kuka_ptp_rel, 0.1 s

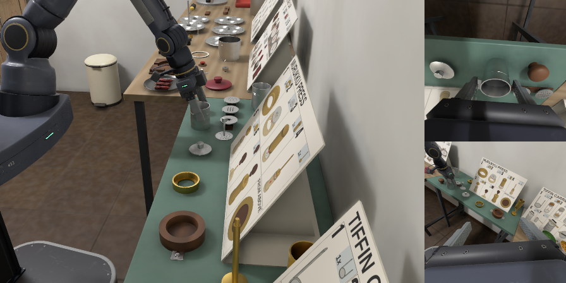R joints 35 -29 -6 146 62 50 37, 316 -230 283, 78 45 -44, 62 -70 37, 110. L joints 7 35 -11 107 -40 15 28, 510 324 53, 36 6 -93, -17 99 0, 79. Torso joints 533. Base. Camera 845 -669 567, -25 82 -51, 96 29 0

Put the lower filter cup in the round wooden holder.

L: PTP_REL {A1 -0.10, A2 0.01, A3 -0.01, A4 -0.02, A5 0.03, A6 0.08, A7 0.05}
L: GRIP(45.0)
